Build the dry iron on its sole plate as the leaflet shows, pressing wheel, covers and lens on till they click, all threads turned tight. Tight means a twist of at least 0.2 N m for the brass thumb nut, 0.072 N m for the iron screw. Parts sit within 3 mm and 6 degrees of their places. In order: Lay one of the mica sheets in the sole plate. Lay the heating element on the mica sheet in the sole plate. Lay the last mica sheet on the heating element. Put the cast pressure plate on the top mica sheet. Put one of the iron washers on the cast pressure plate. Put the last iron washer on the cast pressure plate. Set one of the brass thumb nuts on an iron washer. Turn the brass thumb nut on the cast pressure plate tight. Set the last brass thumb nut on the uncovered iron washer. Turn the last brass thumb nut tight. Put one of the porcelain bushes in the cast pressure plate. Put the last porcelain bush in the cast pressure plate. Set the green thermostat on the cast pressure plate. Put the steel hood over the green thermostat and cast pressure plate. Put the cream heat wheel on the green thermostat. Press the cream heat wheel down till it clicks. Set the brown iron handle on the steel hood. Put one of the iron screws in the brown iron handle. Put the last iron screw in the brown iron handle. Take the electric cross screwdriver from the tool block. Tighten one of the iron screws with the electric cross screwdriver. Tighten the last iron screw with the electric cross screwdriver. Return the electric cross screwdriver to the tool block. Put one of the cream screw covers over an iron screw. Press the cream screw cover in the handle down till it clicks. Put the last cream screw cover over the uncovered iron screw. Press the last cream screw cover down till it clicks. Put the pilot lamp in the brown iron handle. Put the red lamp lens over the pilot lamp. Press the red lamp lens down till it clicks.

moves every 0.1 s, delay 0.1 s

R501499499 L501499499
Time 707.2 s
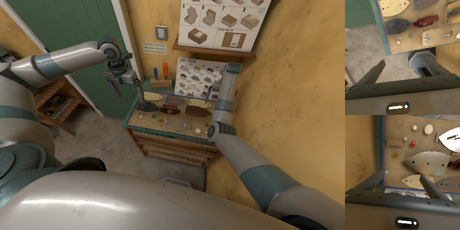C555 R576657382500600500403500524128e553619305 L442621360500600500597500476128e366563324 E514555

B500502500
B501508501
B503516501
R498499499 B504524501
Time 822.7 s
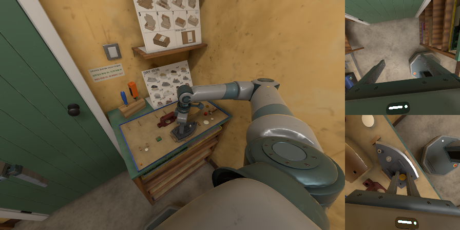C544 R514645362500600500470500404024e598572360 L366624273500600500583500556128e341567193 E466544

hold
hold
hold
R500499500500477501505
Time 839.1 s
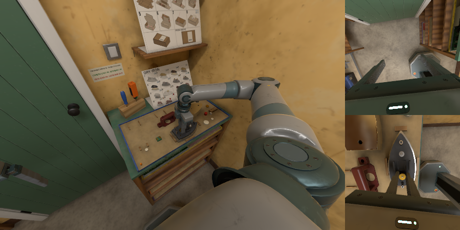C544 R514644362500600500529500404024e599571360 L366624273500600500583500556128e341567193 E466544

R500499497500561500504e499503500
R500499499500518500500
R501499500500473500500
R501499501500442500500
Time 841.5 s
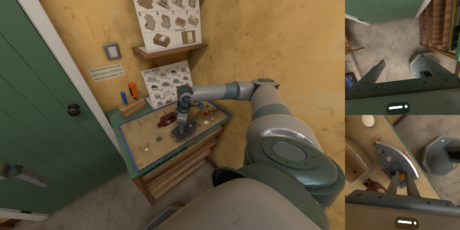C544 R514645362500600500470500404024e598572360 L366624273500600500583500556128e341567193 E466544

hold
hold
hold
R500499500500477501505
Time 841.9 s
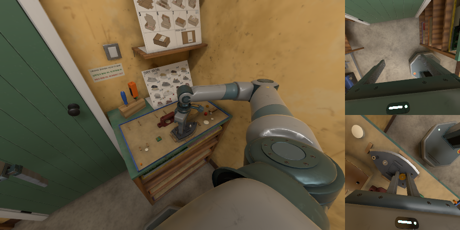C544 R514645361500600500455500411024e598573360 L366624273500600500583500556128e341567193 E466544

R500499501500454501504e499496501
R501499501500436500500
R501499501500431500500
R501499501500429500500
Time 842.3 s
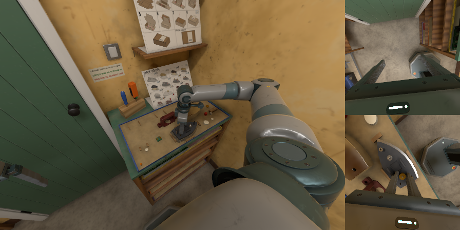C544 R514645362500600500493500400028e599571360 L366624273500600500583500556128e341567193 E466544

R500499502500429500500e498496502
R499499502501427500500
R498499501501426500500
R498499500500425500500
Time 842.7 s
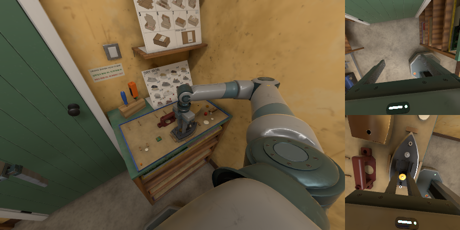C544 R514645363500600500568500427028e598570360 L366624273500600500583500556128e341567193 E466544

R498499499500426500497e497495503
R499499499500459500500
R501499499500505501500
R502499499500546500497
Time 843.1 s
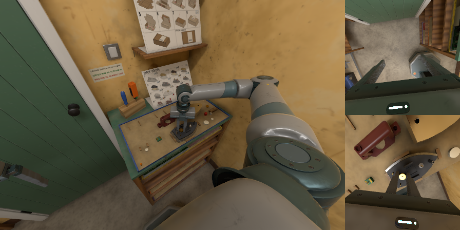C544 R513645363500600500600500496025e597569361 L366624273500600500583500556128e341567193 E466544

R503499499500566500500
R502499498500572500500
R502499498500574500500
R502499497500574500500e499501500
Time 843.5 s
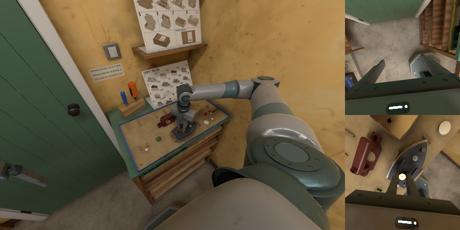C544 R513645363500600500580500440024e598570360 L366624273500600500583500556128e341567193 E466544

R501499497500574500500
R501499497500574500500
R500499497500574500500
R500499497500560500504
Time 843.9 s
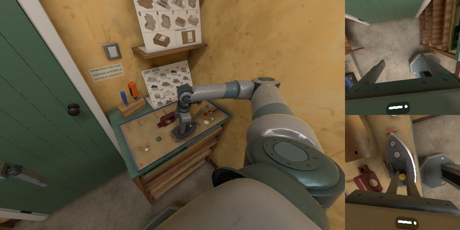C544 R514645362500600500509500400024e599571360 L366624273500600500583500556128e341567193 E466544

R500499499500518500500
R501499500500474500500
R501500501500442500500
R501499501500430500500e498494502
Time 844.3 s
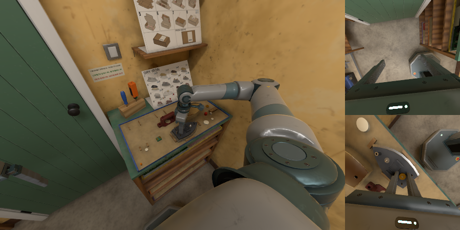C544 R514644362500600500474500404028e599572360 L366624273500600500583500556128e341567193 E466544

R500499501500427500500
R499499501500426500500
R499499501500426500500
R498499501501426500500
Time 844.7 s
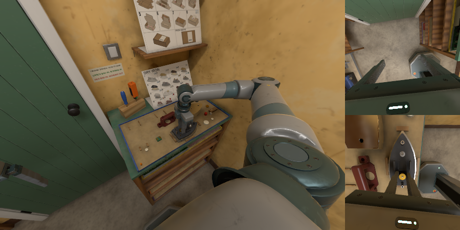C544 R514645362500600500552500415028e598570360 L366624273500600500583500556128e341567193 E466544

R498499501501426501500
R498499500500427501497e497496502
R500499499500460500500
R501499499500506500500
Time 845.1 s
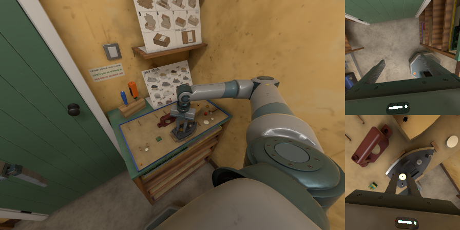C544 R513645363500600500598500482026e598570360 L366624273500600500583500556128e341567193 E466544

R502500499500547500497
R503500499500567500500
R502499498500573500497e502503499
R502499498500573500500
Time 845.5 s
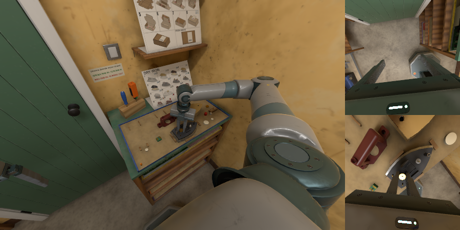C544 R513645363500600500591500458023e598570360 L366624273500600500583500556128e341567193 E466544

R502499497500572500500
R501499497500572500496
R501499497500572500508e499503500
R500499497500572500500
